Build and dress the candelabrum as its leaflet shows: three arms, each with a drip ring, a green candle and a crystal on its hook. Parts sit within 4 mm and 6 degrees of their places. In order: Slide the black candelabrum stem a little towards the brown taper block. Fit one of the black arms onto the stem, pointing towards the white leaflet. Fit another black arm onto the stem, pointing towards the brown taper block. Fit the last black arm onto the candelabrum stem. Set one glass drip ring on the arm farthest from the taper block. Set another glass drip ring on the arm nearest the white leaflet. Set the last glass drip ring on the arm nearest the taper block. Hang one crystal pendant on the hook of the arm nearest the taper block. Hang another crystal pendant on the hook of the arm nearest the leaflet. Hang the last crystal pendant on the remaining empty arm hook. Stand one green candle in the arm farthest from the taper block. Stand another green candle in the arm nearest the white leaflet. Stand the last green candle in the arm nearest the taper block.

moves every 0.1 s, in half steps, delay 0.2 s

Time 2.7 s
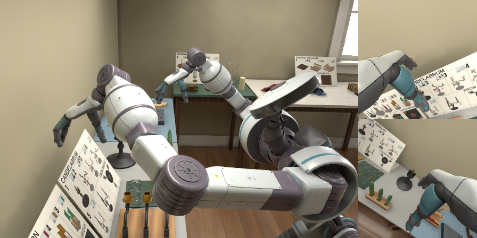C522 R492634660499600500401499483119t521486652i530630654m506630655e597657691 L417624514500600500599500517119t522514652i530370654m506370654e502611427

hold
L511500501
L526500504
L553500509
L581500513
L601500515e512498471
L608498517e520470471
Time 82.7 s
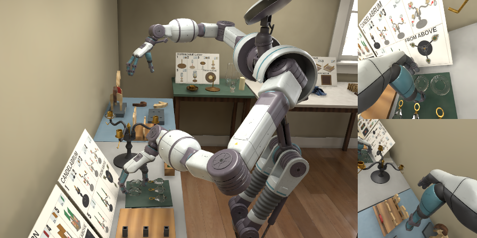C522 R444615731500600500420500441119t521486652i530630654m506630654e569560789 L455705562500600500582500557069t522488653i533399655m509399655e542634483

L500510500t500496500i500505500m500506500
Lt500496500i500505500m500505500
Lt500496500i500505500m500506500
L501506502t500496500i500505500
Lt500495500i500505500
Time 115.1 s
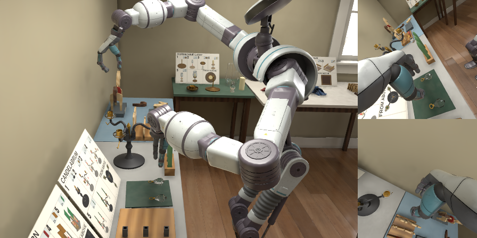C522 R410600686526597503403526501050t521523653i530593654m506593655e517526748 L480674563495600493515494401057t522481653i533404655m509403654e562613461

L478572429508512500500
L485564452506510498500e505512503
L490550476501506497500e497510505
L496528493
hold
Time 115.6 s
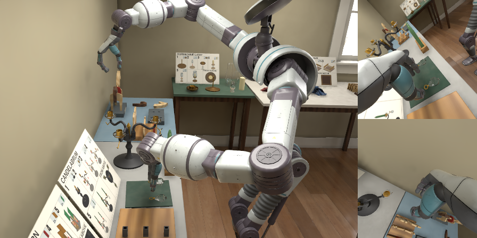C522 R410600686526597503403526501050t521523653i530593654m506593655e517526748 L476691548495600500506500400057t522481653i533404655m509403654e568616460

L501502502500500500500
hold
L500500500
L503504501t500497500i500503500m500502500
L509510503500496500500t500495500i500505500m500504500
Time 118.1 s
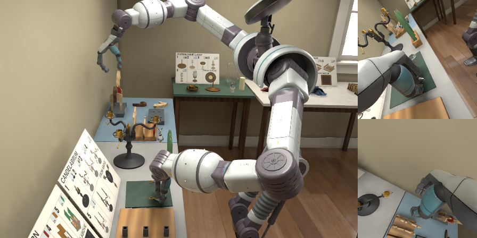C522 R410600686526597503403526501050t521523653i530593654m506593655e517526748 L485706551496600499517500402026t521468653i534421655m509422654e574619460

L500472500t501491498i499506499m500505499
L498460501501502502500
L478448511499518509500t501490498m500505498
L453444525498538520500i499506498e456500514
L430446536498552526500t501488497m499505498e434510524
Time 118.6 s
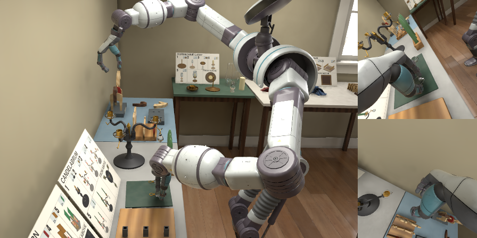C522 R410599686526597503403526501050t521523653i530593654m506593655e517526748 L483697552491600499510500400024t521467653i534422655m509423655e574617459

L419454537499556530500t501487497i499507498
L418456538503556530500m500505498
L419454536508556531500
L421452535513556529500
L420450533516556526500
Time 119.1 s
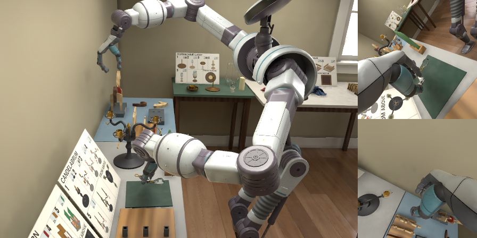C522 R410600686526597503403526501050t521523653i530593654m506593655e517526748 L462685562468594512462499407024t521467653i534422655m509423654e557621467

L420452533520556525500
L418452532522554525500
L420458533524552522500e419512565
L422460532525550520500e415506570
L440474529521542514500
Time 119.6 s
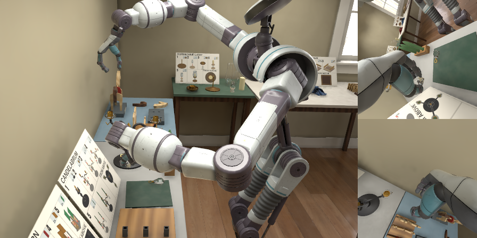C522 R410600686526596503403526502050t521523653i530593654m506593655e517526748 L444674570463582543427502432024t521467653i534422655m509423654e540627480

L463492524513528509500
L484502515506514505500
hold
hold
hold
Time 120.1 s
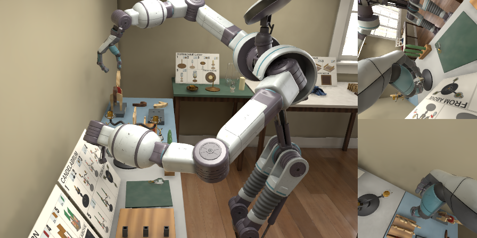C522 R410600686526596503403526501050t521523653i530593654m506593655e517526748 L435670576469574560413503451024t521467653i534422655m509423654e528628491

hold
hold
hold
L498500501
hold
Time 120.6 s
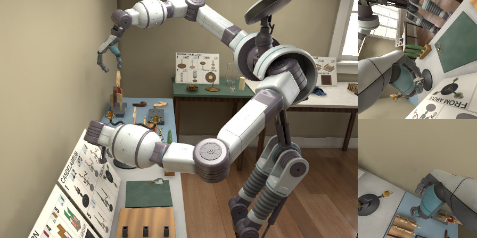C522 R410600686526596503403526501050t521523653i530593654m506593655e517526748 L435670576469574560413503450024t521467653i534422655m509423654e528628491

L500500500
hold
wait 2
L501504504501502502500
L501510510
L504518520499504503500
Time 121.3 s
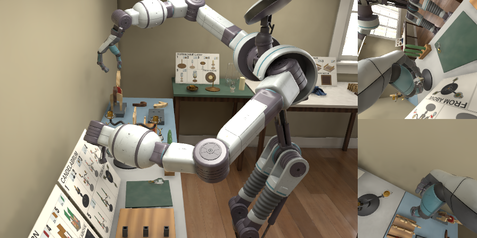C522 R410600686526597503403526501050t521523653i530593654m506593655e517526748 L435671576469574560413503451024t521467653i534422655m509423654e528628491

L504522526499506503500
L504520526499506503500
L505518524
L505516522
L503516518
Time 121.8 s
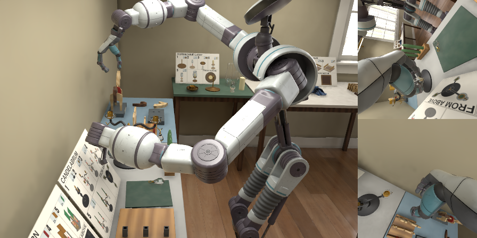C522 R410600686526596503403526501050t521523653i530593654m506593655e517526748 L436675582469574560411501454024t521467653i534422655m509423654e527631494

L500516515
L498518515501502502500
L496520516
L495518516499502503500e491502511
L493518519e489500512
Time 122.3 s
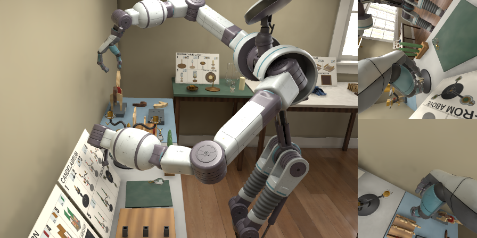C522 R410600686526597503403526501050t521523653i530593654m506593655e517526748 L436680586469573561411500455024t521467653i534422655m509423654e526633497

L493516519498502501500
L494514514
L495510510
L497508505498500501500
hold
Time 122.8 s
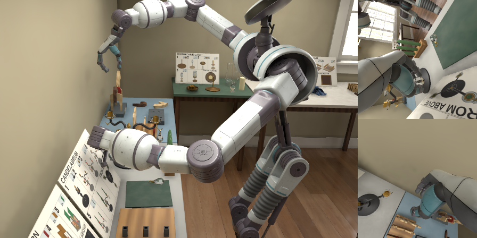C522 R410600686526597503403526501050t521523653i530593654m506593655e517526748 L435683590470573561410499456024t521468653i534422655m509424653e524634500

L500504500m500503500
hold
hold
R500506515499500504500 Lt501493499i500503499m500502500
R501512531497500511500 Lt501500500i500501500m500501500
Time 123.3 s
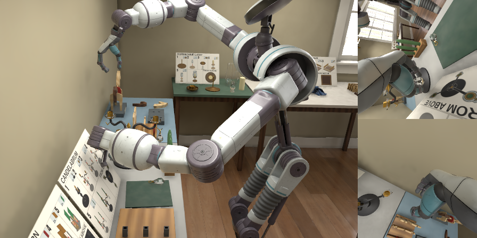C522 R410600686526597503403526501050t521523653i530593654m506593655e517526748 L435683590469573561410499456024t521468653i534423655m509423654e524634500

R505522563493498519500 L501506502t500501500i500499500m500500499
R508528587492496528500 L502504499m500499499
R510532608489494533500e590566602 L506498492t501500500i500498500
R511532612488494535500e593580599 L511490480t501500500i500498500m500499500
R510534612487494533500e597586591 L518484463t501504500i500495500m500495500
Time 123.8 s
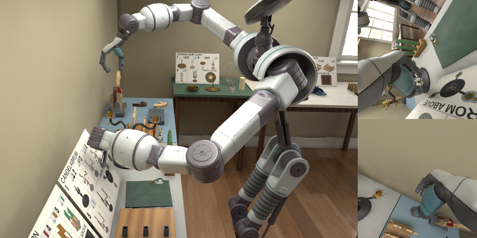C522 R411606705505600498400505497050t521523653i530593654m506593655e530534764 L435683589469574560410499456029t520470654i534421655m509421653e524634500

R507534611487494531500e593584576 L525478446499498498500t501508500i500490500m500488501
R501532611487492527500e581578559 L530474441492486494500t501509500i500488500m500487501
R499538611489492520500e565568547 L535484443482474489500t500509500i500488500m500488501
R493538613493492513500e542554529 L537498451471462482500i500492500m500493500
R487536615496492508500 L536508453468454477500t500502500
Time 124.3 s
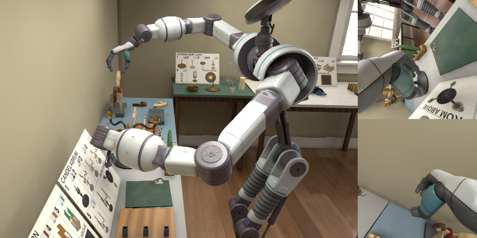C522 R410615733483598487402482492050t521523653i530593654m506593655e551554782 L442679576466580550416499445054t521481654i534406655m509406655e532630488

R480536613497492499500 L536518460468450472500t500499500
R475536610500494492500 L535522464472450469500
R468534606504494484500 L533520479475450466500
R465536605507494477500 L534520494478450463500e501484489
R463534604509494474500 L533516513480450462500
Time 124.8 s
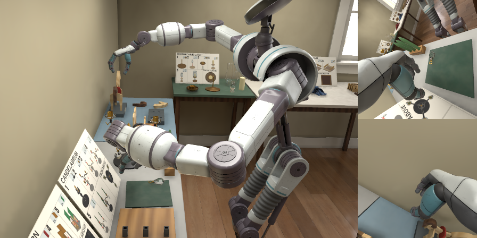C522 R405623761490598486402488486050t521523653i530593654m506593655e550559782 L452683566476596514447499415057t521481654i534404655m509404654e539624479

R462534602509494474500 L532514528484448461500
R465532597509494474500 L533512544488448460500
R468530587509494476500 L533514553493448458500
R478522563508496485500 L531516553498450459500
R485514540506498492500 L529520546501452462500
